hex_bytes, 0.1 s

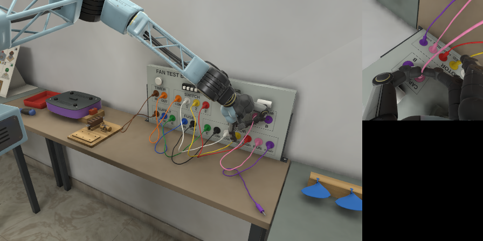R 288 444 871, 66 66 36, -75 60 28, 0, tips 0 -14 157, 30 99 175, 0 8 159, -30 96 175. Camera 601, 1 45 89, 100 -2 0

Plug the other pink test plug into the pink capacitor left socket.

7E9809810800800800FFF8008008008007E780A800800800800800800
